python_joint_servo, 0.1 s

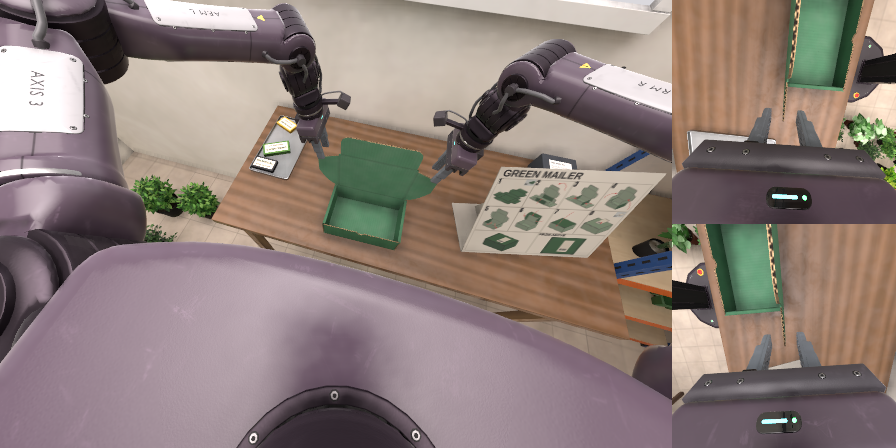R joints 98 32 -109 81 -68 16 49, 557 -140 1058, -1 19 -98, 100 2 0, 36. L joints 105 38 -120 86 -61 20 52, 550 186 1058, 1 -19 -98, -100 -2 0, 36. Torso joints 872. Base. Camera 114 17 1560, 40 12 -91, 28 -96 0
right.servo_j([1.707, 0.558, -1.902, 1.409, -1.190, 0.281, 0.856])
right.gripper.move(0.036)
left.servo_j([1.831, 0.655, -2.090, 1.504, -1.068, 0.346, 0.901])
left.gripper.move(0.036)
torso.move(0.872)
base.move(0.000, 0.000, 0.000)

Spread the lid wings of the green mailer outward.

right.servo_j([1.659, 0.540, -1.909, 1.387, -1.152, 0.253, 0.854])
right.gripper.move(0.016)
left.servo_j([1.779, 0.638, -2.093, 1.484, -1.032, 0.317, 0.900])
left.gripper.move(0.016)
